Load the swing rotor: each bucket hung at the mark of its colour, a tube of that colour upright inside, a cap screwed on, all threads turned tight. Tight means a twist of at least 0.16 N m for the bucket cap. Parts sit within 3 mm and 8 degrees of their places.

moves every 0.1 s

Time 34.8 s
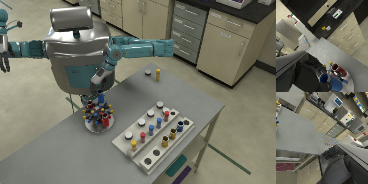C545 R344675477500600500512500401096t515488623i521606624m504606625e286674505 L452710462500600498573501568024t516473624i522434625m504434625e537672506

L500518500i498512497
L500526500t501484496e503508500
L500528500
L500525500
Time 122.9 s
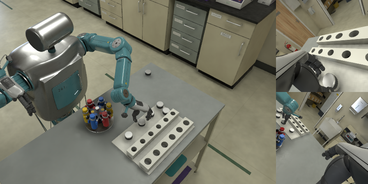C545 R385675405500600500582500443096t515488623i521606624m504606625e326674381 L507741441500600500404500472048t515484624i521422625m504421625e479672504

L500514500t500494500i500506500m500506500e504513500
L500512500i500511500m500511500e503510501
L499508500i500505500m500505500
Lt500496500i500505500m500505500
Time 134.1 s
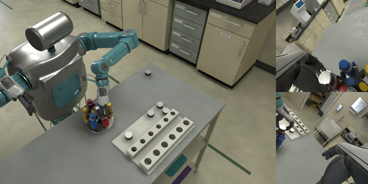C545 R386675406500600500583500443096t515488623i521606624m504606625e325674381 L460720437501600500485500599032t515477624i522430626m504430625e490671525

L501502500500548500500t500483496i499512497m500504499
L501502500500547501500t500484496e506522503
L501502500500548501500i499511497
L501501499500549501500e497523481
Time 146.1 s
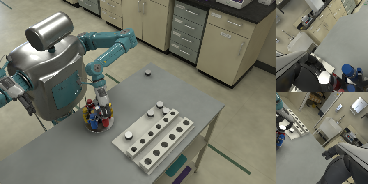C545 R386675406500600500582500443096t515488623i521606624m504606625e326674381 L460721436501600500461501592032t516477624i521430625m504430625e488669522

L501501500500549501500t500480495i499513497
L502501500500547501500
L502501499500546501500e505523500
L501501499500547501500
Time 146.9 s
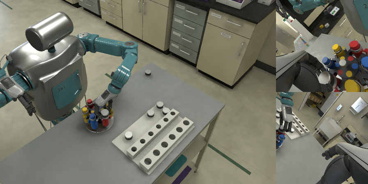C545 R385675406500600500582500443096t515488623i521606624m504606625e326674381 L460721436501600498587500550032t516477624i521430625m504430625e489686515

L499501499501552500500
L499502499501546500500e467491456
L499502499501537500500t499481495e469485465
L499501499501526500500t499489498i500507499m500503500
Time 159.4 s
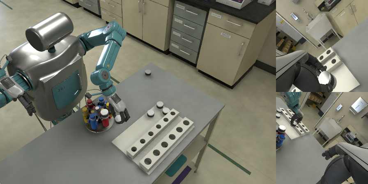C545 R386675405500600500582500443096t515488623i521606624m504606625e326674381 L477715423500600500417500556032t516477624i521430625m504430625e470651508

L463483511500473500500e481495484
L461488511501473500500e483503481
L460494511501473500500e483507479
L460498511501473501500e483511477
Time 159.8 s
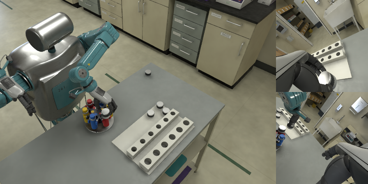C545 R386675405500600500582500443096t515488623i521606624m504606625e326674381 L461709428501600499402501519032t515477624i521430625m504430625e463650501

L461502511500474501500e484516475
L465507510501477501500e484516477
L474510507501481500500
L483511504501486500500
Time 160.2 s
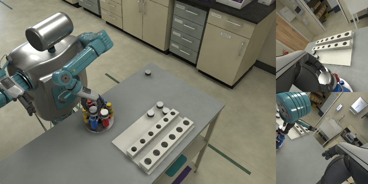C545 R386675405500600500582500443096t515488623i521606624m504606625e326674381 L447711432501600500401501485032t515477624i521430625m504430625e456656492

L492508502500493500500
L498503501500498501500
hold
hold
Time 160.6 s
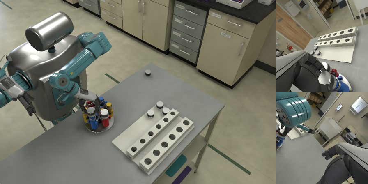C545 R386675405500600500582500443096t515488623i521606624m504606625e326674381 L445713432500600500402500479032t515477624i521430625m504430625e454657490

L500503499501500499500
L501505499
L501509499501500499500
L500511500
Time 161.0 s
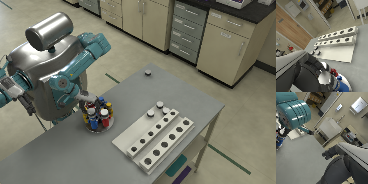C545 R385675405500600500582500443096t515488623i521606624m504606625e326674381 L445715432501600501402502479032t515477624i521430625m504430625e454658489

L500512500
L500511500
L500508500
L500505500e503507498
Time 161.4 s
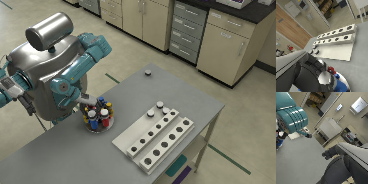C545 R386675405500600500582500443096t515488623i521606624m504606625e326674381 L445719432502600501402502479032t515477624i521430625m504430625e455660488

L500503500
hold
hold
L499501500500511500500
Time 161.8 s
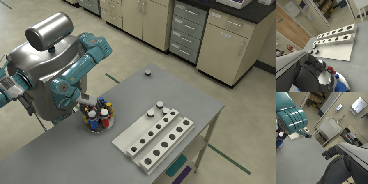C545 R385675405500600500582500443096t515488623i521606624m504606625e326674381 L445720432502600501402502479032t515477624i521430625m504430625e455662488

L499501500500524500500
L499502501500536500500e525499517
L499502501500545500500
L499501500500551500500
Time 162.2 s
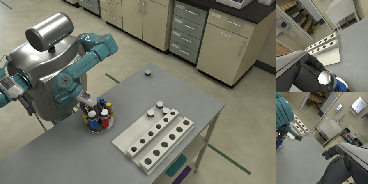C545 R385675405500600500583500443096t515488623i521606624m504606625e326674381 L445720432502600500403502526032t516477624i521430625m504430625e465661495

L499502501500553500500
L499502501500554500500
L500502501501555501500
L500502501501555501500
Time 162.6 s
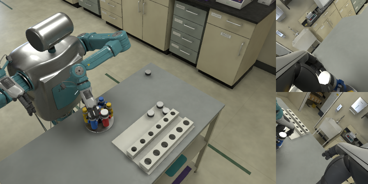C545 R385675406500600500583500444096t515488623i521606624m504606625e326674381 L445720432502600499450501587032t515477624i521430625m504430625e480665509

L500502501500554500500e526522530
L500502501499551500500
L500502501500549501500
L500502501500548501500
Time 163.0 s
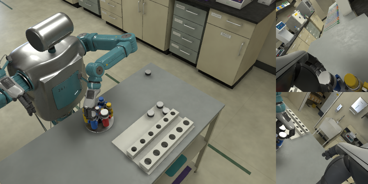C545 R385675406500600500582500443096t515488623i521606624m504606625e326674381 L445720432501600499522501597032t515477624i521430625m504430625e489675518

L500502501500547501500e502525494
L501502501500548500500
L500502500500552500500
L501502500500554500500
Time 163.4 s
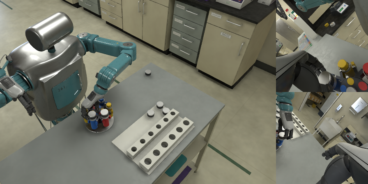C545 R385675406500600500582500443096t515488623i521606624m504606625e326674381 L445720433500600498581501559032t515477624i521430625m504430625e487686512

L501502500501555500500e472507459
L500502500501553500500e466491458
L500502500501551500500e460480460
L500502500500545500500
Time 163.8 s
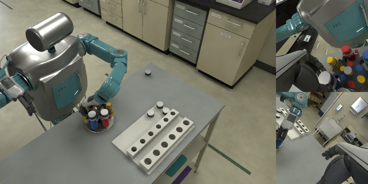C545 R386675405500600500582500443096t515488623i521606624m504606625e326674381 L445720433498600500599502486032t516477624i521431625m504430625e474683495

L500501500500536500500e462492470
L500501500501525500500t501489498i499507499m501504499
L499501500501513500500t500499500i500501500m500501500
Lt500501500i500499500m500499500
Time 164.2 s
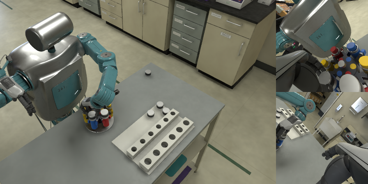C545 R385675405500600500582500443096t515488623i521606624m504606625e326674381 L445720433498600501587502451033t516479625i521430625m504430625e462681485

Lt500501500i500498500m500498500
Lt500501500i500498500m500497500
Lt500502500i500497500m500497500
hold
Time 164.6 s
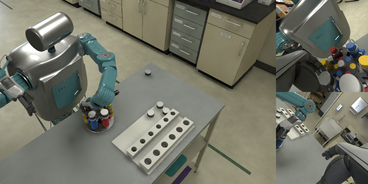C545 R385675405500600500582500443096t515488623i521606624m504606625e326674381 L445720433498600501587502450039t516481625i521428625m504427625e461682485

Li500499500
hold
hold
L500497500499489500500m500499500e515495511
L500494500499477499500t499500500i500499500
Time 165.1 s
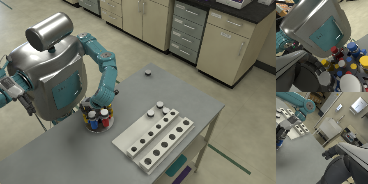C545 R385675405500600500582500443096t515488623i521606624m504606625e326674381 L445720433498600500589502455041t516482625i521426625m504426625e464681487

L501494501500463499500
L500495500500453500500e543495543
L499497500499446501500t500499500e542489549
L499498501499443501500
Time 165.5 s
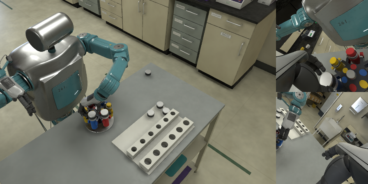C545 R386675405500600500583500444096t515488623i521606624m504606625e326674381 L445718432500600499598500518041t515482625i521426625m504425625e480678503

L499498501499443501500e523474546
L499499500499445501500
L499499499499450501500e495452527
L499499499499454501500
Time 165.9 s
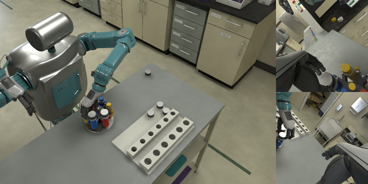C545 R386675406500600500582500443096t515488623i521606624m504606625e326674381 L444718433501600499556500583041t515481625i521425625m504425625e484663518

L499499500499457501500
L499499500499459501500e450437500
L500499499499459500500
L500499500500457500500e436456488
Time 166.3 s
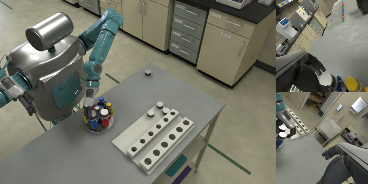C545 R386675405500600500582500443096t515488623i521606624m504606625e326674381 L444718432501600499498501600041t515481625i521425625m504425625e464637519

L501500500500455500500e458481486
L502500499499454500500e482500482
L501500498499450500500e496514474
L500500499499445500500e502525466
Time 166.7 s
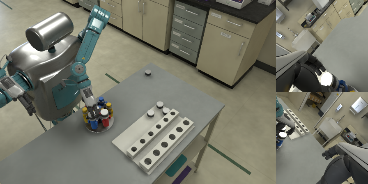C545 R386675406500600500582500443096t515488623i521606624m504606625e326674381 L445718432502600499435502576041t515481625i521425625m504425625e454635511

L500501500500446500500e502532462
L500503500500451500500t500497500i500502500m500502500e500535463
L499506501501463500500t500494500i500505500m500505500e500531471
L499507501501476500500e500524480
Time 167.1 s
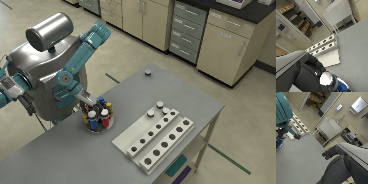C545 R386675405500600500582500443096t515488623i521606624m504606625e326674381 L445719432502600500402502517036t515479625i521427625m504428625e454648496

L500505501500488500500t500499500i500501500m500502500e501513490
L500503500500497500500t501490498i500506499m500501499e503506497
L500502500501510500500t502479495i499512497m500505498e512506503
L500502500501522500500t503472491i499517495m500508497e526512509
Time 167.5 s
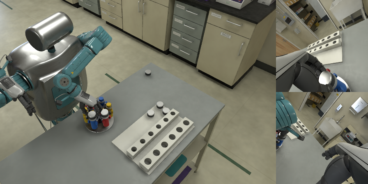C545 R385675405500600500582500443096t515488623i521606624m504606625e326674381 L445720432503600501401502512033t515477624i521428625m504429625e456652494

L501502500500535501500t503474492e543523517
L501501500500546501500i499518495m501508498e551534522
L501501500500552500500
L501501500500555500500t502476493
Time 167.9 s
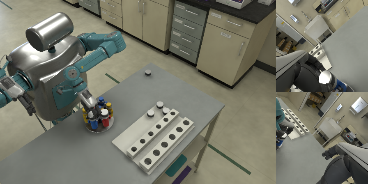C545 R386675405500600500583500443096t515488623i521606624m504606625e326674381 L445720432502600499426502567031t516476624i521429625m504431624e474662503

L501501500500556500500t501477493i500516496m500506498
L501502500500556501500t501478493e530522534
L500502500500553501500t501479494i500515496
L500501500500549501500t501480495m501505499
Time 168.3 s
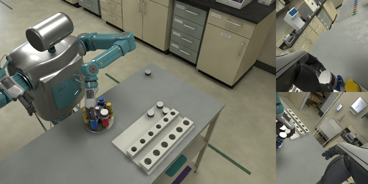C545 R386675406500600500583500443096t515488623i521606624m504606625e326674381 L445720432501600499496501600031t516476624i521429625m504430625e487671517

L500501500500547501500i499514497
L500501499499547501500
L500501499499548501500e498524487
L500502499500551500500t501481495
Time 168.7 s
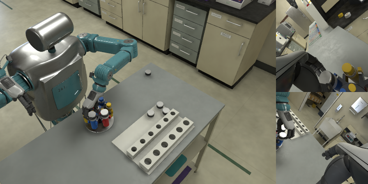C545 R386675406500600500582500443096t515488623i521606624m504606625e326674381 L445720432500600498561501580032t516476624i521429625m504430625e489682516

L499502499500554500500
L499501499500556501500t500482495
L499502500501556501500i500513497e466496455
L499502500501554500500e459479457
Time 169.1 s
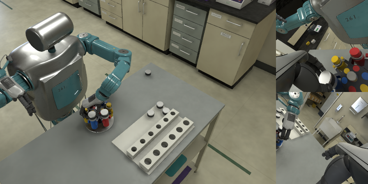C545 R386675405500600500582500443096t515488623i521606624m504606625e326674381 L445720432498600499599502512032t516476624i521429625m504430625e479687500

L499501500500549499500e456478461
L499501500500540500500t501480495i499514497
L499501500500529500500t501486497i499510498m500504499
L499501500500516499500t500496500i500503500m500501500
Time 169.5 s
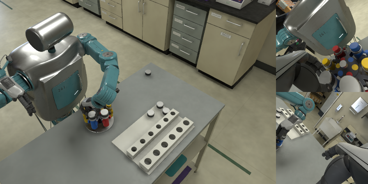C545 R386675405500600500582500443096t515488623i521606624m504606625e326674381 L445720432497600500589503455032t515477624i521429625m504430625e463681486

L499501500500506499500t500501500i500499500m500499500
Lt500501500i500498500m500498500
Lt500501500i500498500m500497500
Lt500501500i500497500m500497500
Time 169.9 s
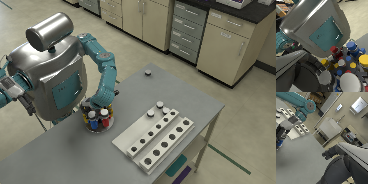C545 R386675405500600500582500443096t515488623i521606624m504606625e326674381 L445720432498600500587502451037t515479625i521427626m504428625e461681485

Lt500502500
Lt500502499i500499500
hold
Lt500501500m500499500
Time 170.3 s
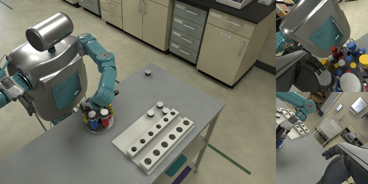C545 R385675405500600500582500443096t515488623i521606624m504606625e326674381 L445720432498600500587502451041t515481624i521425626m504426625e461681485

hold
hold
L500497500500490500500
L500494500500477500500e526496518
L501494500500463500500e538492530
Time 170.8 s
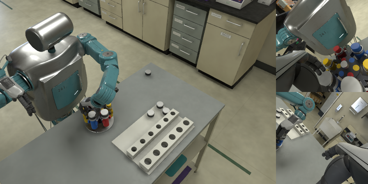C545 R385675405500600500582500443096t515488623i521606624m504606625e326674381 L445719432499600500594501465042t515482624i521425626m504425625e466681488

L501495500500453500500
L501497501500446501500
L500499501499443501500e537486551
L500499501499443501500
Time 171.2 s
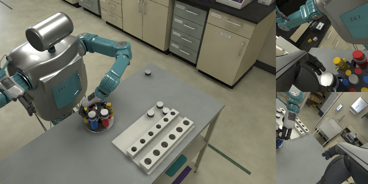C545 R386675405500600500583500443096t515488623i521606624m504606625e326674381 L445718432500600500592500538041t515482624i521425626m504425625e483676507

L500499500499445501500e511461540
L499499500499450501500
L499499500499454500500
L500500500499457500500
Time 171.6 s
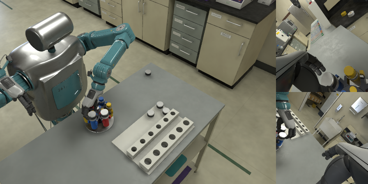C545 R386675406500600500582500443096t515488623i521606624m504606625e326674381 L445718432501600499542501591041t515482624i521425626m504425625e482657520

L500500500499458501500e454439501
L499500501499459501500
L500500501500458500500e449462489
L500500500500455500500e471487484
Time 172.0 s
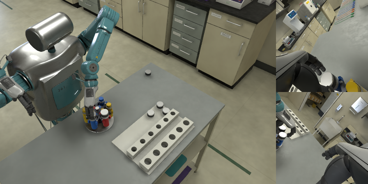C545 R385675405500600500582500443096t515488623i521606624m504606625e326674381 L445718432501600499482501598041t515482624i521425626m504425625e462636518

L500500499500451500500e489506478
L500499499499447500500e498519469
L499500499499445500500e500529462
L499501499500447500500e498535459
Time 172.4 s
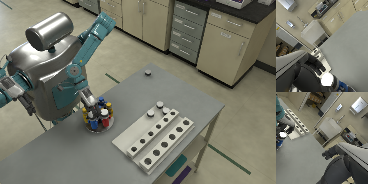C545 R385675405500600500582500443096t515488623i521606624m504606625e326674381 L445717432502600499420502560041t515482624i521425626m504425625e459642506

L499504500501452500500t500497500i500503500m500502500e495537461
L499506501501464500500t500495500i500506500m500505500e496532471
L499507501500477500500t500495500i500506500e498524481
L499505501500488500500t500499500i500502500m500505500e499514490
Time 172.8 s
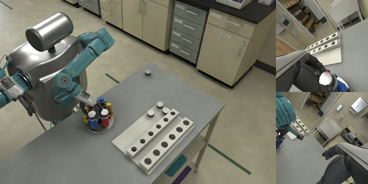C545 R385675405500600500582500443096t515488623i521606624m504606625e326674381 L445719432502600500401502510035t515479624i522429626m504429625e458655494

L499503501501498500500t501491498i499507498m500502499e501507496
L499502501501511501500t502479495i499513496m500505498e512508503
L499502500501524501500t503472491i499518494m500507497e526514510
L500501500500537501500t502474492i499518495m500508497e536516519
